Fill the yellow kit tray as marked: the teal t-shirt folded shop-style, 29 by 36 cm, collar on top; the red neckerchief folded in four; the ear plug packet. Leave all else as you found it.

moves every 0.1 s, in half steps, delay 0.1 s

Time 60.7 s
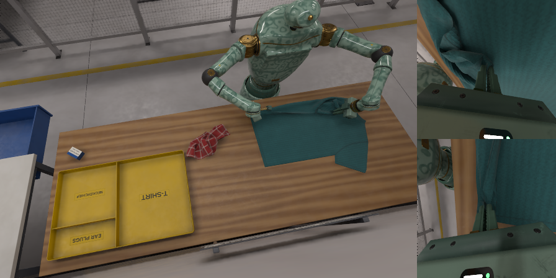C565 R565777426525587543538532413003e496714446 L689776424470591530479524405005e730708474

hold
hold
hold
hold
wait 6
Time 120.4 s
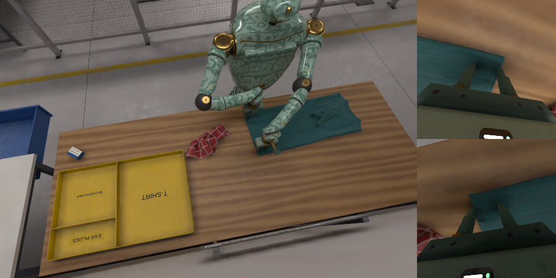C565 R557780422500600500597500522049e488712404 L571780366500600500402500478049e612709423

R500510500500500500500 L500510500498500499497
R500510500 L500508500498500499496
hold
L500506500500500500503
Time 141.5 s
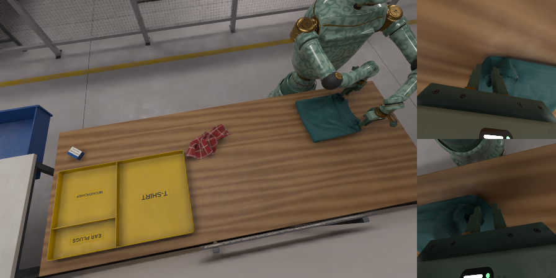C565 R712773458495600499597505522024e649705429 L725773401495600499403495478024e776705454

R482422497502500494500e474454481 L484422498501500491500
R472418497e471446482 L474418496
R469428495500500500500 L468426494
R469442495 L468442494
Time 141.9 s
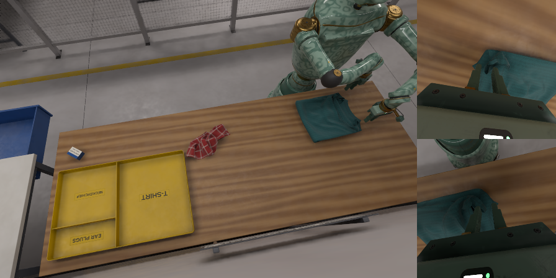C565 R709756457500600500598500522024e643694425 L721756400500600500402500478024e772694450

R480468497 L480468497
R493490500
R500498500
hold
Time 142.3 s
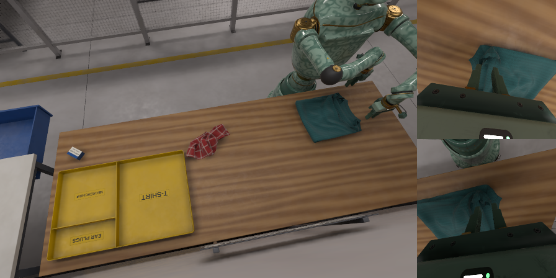C565 R705750457500600500598500522024e641690424 L717750400500600500402500478024e770692449

L499498502
R497502500500500500496 L497498500500500500496
R482510494 L482508497
R462522487501500498493 L461522492501500498494
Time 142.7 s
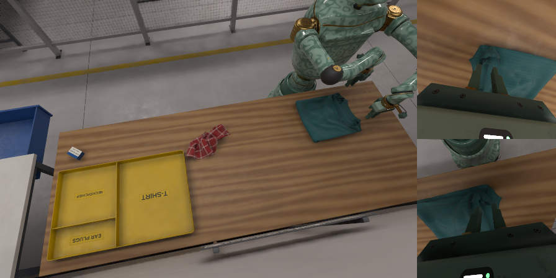C565 R705751456500600500598500522020e639691424 L717751400500600500402500478020e769692449

R445534480501500496500e435538490 L445534487501500496500
R438542477501500496495e423548493 L438542487501500496495
R443546480501500496500 L444548489501500496500
R452546485501500496500 L451548489
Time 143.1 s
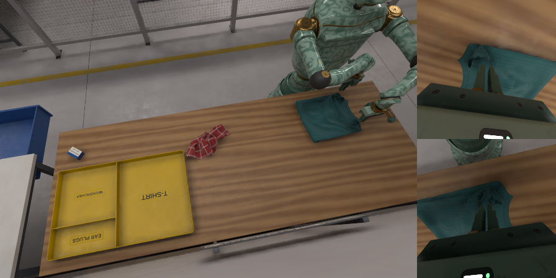C565 R693759452503600501598497522006e623700423 L705759397503600501402503478008e755697445

R461548489 L459550492500500497500
R469550492500500497500 L466550495
R478550493 L475548497
R484546495500500500504 L484546498498500499503
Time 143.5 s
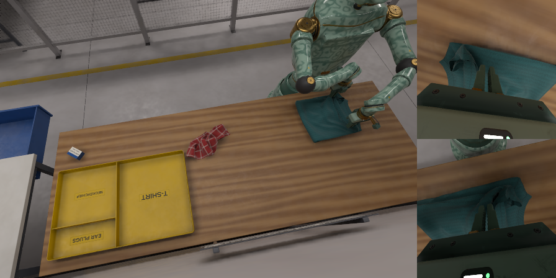C565 R684770449505600501597495522006e613709425 L697770395505600502403505478008e744704444

R491536499500500500497 L493538500498500499503
R497528500500500500496e493528510 L497528500499500502496
R500520500500500500507 L500520500
R502516501 L500514500
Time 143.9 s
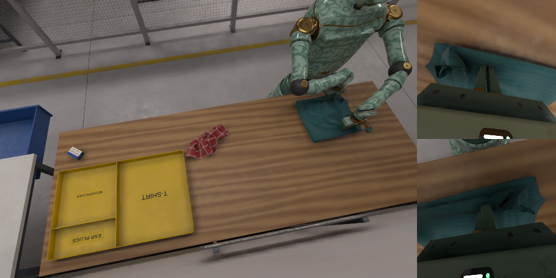C565 R683778449505600501597495522004e611715427 L695778395505600501403505478004e742708445

R500510500 L500508500
L502504501
hold
L500502500
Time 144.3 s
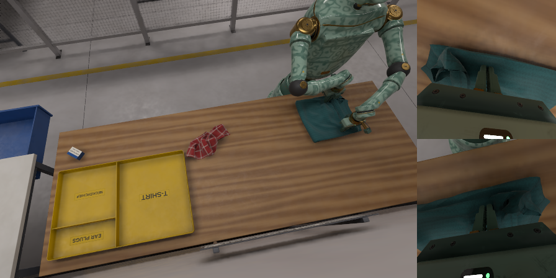C565 R683780449505600501597495522004e611716427 L695779395505600501403505478004e741709445

L500502500
hold
hold
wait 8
R505502504501500498510 L506502502500500497510
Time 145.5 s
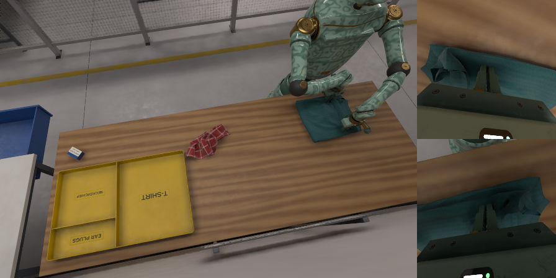C565 R683780449505600501597495522004e611716427 L695780395505600501403505478004e741709445

R509502504500500497520 L510502503501500496519
R510502503500500497500 L510502503
R510502503501500498509 L510502503501500498510
R512502504 L512502504
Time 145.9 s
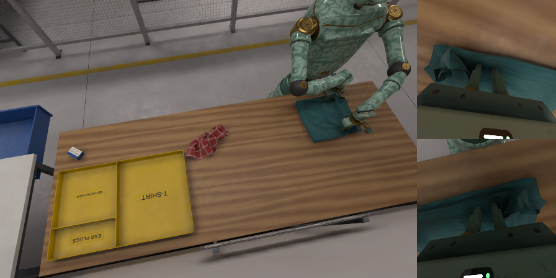C565 R685780449507600501597493522032e613716427 L697780395506600501403507478033e742708445

R510502503500500500510 L512502504500500500510
R512502504 L513502502
R512502504500500500510 L512502504501500498510
R510502503 L512500504
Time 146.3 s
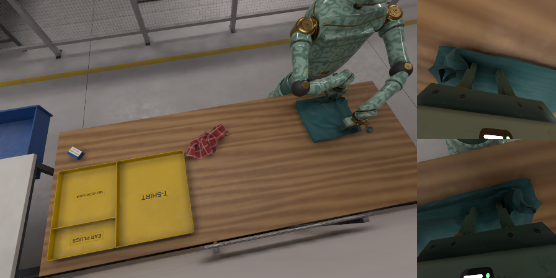C565 R687779450506600501597493522052e616716427 L699779396506600501403506478052e745708446

R510502503500500500510 L512500504500500500509
R512502504 L513502502
R512502504500500500509 L513502502500500500510
R512502504 L513502502
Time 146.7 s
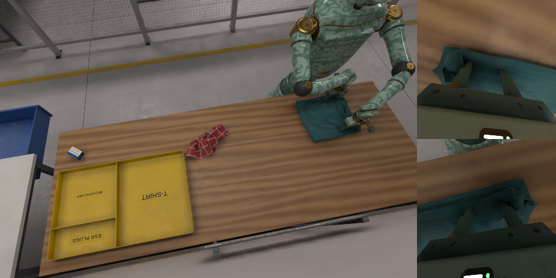C565 R689779450506600501597494522071e619716427 L701779396506600501403506478071e748708446

R510502503500500500510 L512502504500500500509
R512502504 L512502504
R512502504500500500510 L512502504502498501510
R512502504 L512502504
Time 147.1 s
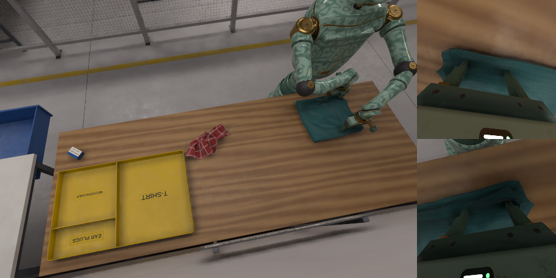C565 R692779451505600501597495522090e622716426 L704779397505600501403505478090e751708446

R510502503500500500510 L510502503499500502510
R510502503 L512502504
R510502503500500500509 L512502504500500500510
R512502504 L513502502
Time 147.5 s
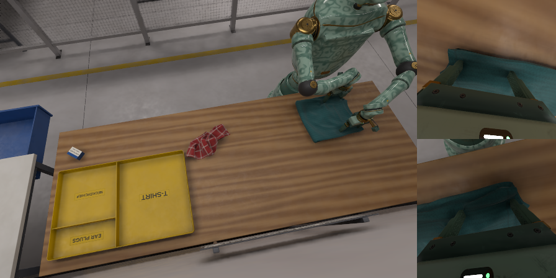C565 R694779451504600501597496522109e625715427 L706779397504600500403504478110e755709447

R510502503500500500500 L510500503
R508502503 L508500503
hold
L502502501
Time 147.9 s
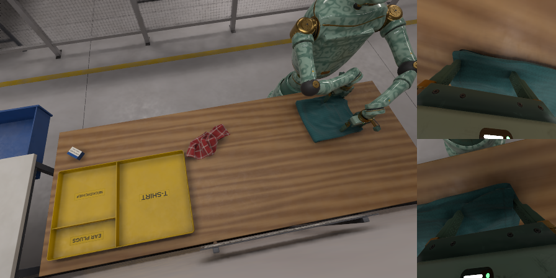C565 R695779452503600500597497522110e627715427 L708779398504600501403504478110e756708447

hold
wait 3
R499474502500500500494 L499474502500508503494
R494448501500500503490 L496448502499518504490
R493444502499500504490 L493442500499526504490
